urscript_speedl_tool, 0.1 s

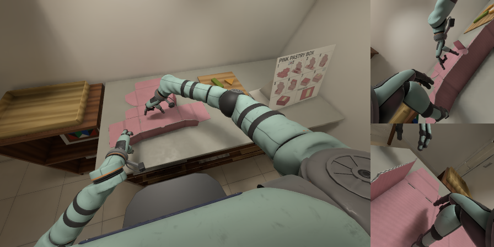R -158 549 409, -1 100 0, -99 -1 -16, 61, tips 13 -11 103, 13 89 104, 5 37 62. L -221 499 210, -9 94 34, 18 35 -92, 59, tips 13 -4 105, 17 -78 106, 3 -75 105. Base. Head -14 53. Camera 1397, 2 85 53, 100 -2 0

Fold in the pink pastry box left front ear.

speedl(in_tool([0.005, 0.000, 0.113, 0.01, 0.04, -0.04]), a=5) # right
rq_move(63) # right
set_thumb([0.000, 0.000, 0.000]) # right
set_index([0.000, 0.000, 0.000]) # right
set_middle([0.000, 0.000, 0.000]) # right
speedl(in_tool([-0.032, 0.046, -0.019, 0.10, -0.15, -0.36]), a=5) # left
rq_move(93) # left
set_thumb([-0.010, 0.143, 0.010]) # left
set_index([0.000, -0.046, -0.008]) # left
set_middle([0.000, -0.040, 0.010]) # left
set_base([0.000, 0.000, 0.00])
set_head([0.00, 0.00])
